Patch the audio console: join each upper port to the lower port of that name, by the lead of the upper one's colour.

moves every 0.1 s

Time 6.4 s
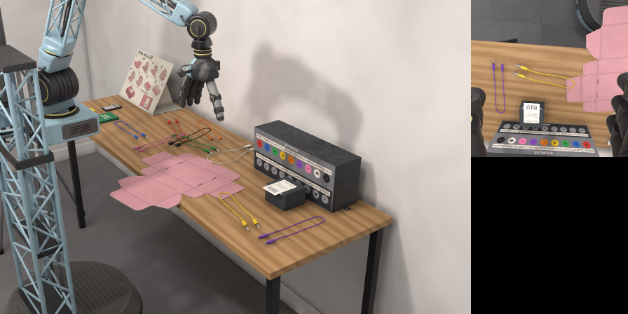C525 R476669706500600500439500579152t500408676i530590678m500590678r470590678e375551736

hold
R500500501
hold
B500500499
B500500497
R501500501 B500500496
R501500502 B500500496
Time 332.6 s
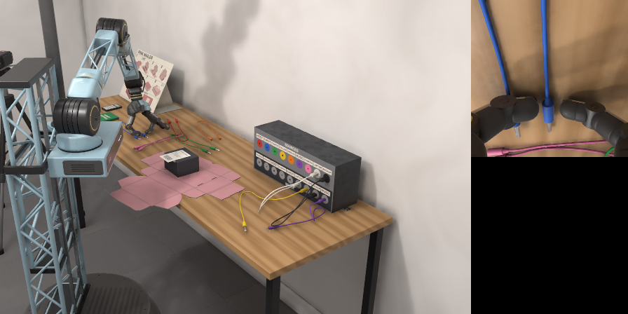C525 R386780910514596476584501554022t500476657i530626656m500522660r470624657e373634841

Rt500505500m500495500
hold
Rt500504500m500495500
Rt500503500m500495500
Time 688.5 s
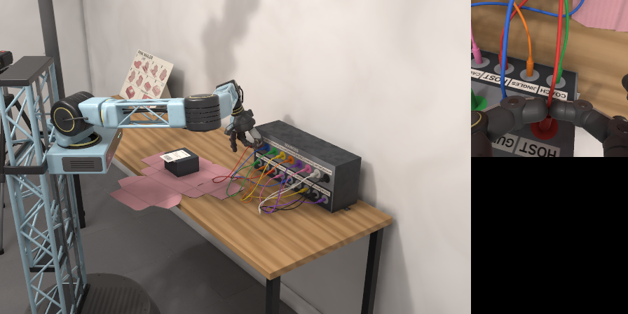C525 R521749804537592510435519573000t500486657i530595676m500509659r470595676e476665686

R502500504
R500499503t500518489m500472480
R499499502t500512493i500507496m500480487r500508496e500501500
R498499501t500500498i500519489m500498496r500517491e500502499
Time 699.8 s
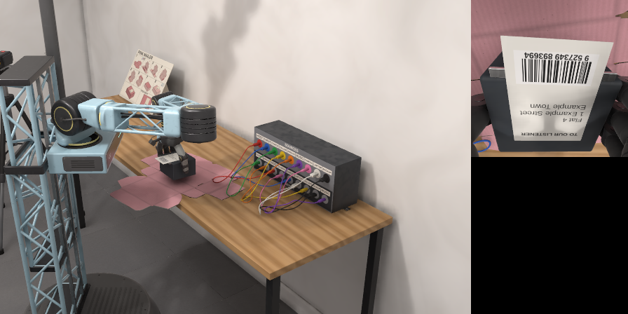C525 R440760790511599512441497580114t500430676i530567679m500567679r470567678e473671675

R508493491501500499500
R511493488
R516492484501501499500e485495472
R519492482501501499500e482494468
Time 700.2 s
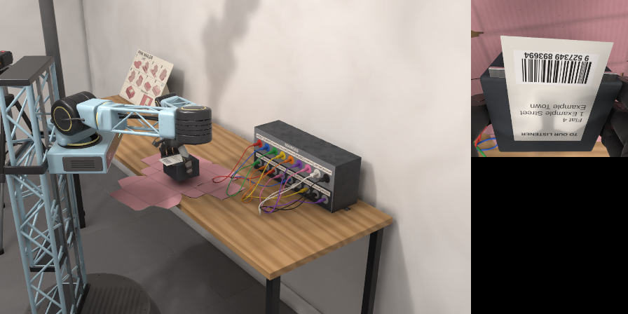C525 R445760786512598513441496581114t500430676i530567679m500567679r470567678e469670668

R522492478502500499500e477494465
R524492474e473492461
R525492470501500499500e470491460
R523494467501501499500e468492461
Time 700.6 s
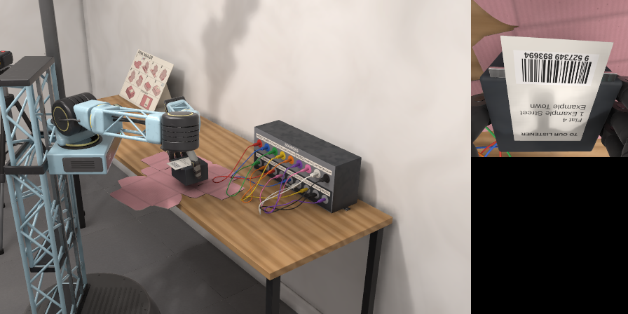C525 R454759777512598515441495580114t500430676i530567679m500567679r470567678e459669653

R522493466e467492462
R520493463e465492463
R519494460e462492463
R517494458e460491465
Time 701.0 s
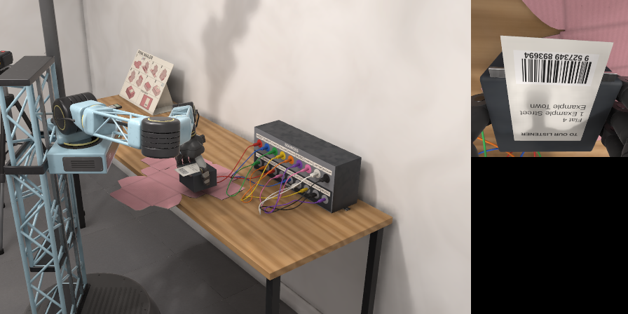C525 R464759761513598516441495581114t500430676i530567679m500567679r470567678e445668637

R517494457e459491467
R518494457e460491471
R519494458e462493474
R519495459e465494478
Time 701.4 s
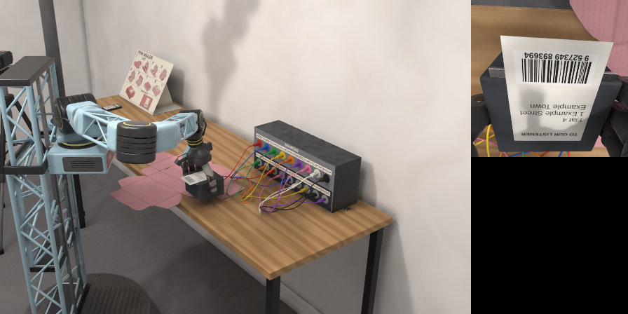C525 R472760744513598516441495581114t500430676i530567679m500567679r470567678e429666625

R522495460e468496481
R523495460e471496484
R523496462e475497487
R522498465e479498489
